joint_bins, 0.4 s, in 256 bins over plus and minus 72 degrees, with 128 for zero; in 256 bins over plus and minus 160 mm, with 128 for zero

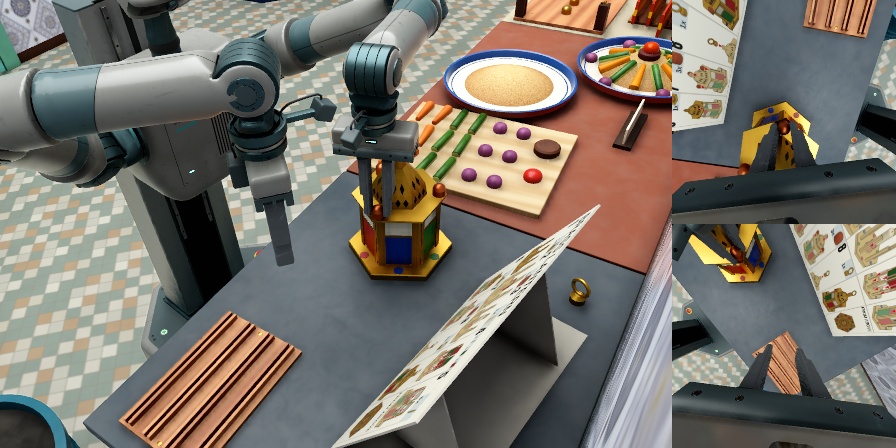R joints 138 31 -120 85 -51 93 -11, 604 -220 240, 0 0 -100, 82 -58 0, 42. L joints 116 14 -94 84 -66 94 5, 599 4 152, 0 0 -100, -91 -41 0, 22. Torso joints 487. Base. Camera 1076 -572 794, -53 52 -67, 75 66 -8

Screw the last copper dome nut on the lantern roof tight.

128 128 128 128 128 128 128 85 122 128 137 128 122 135 49 31 128 128 128 128
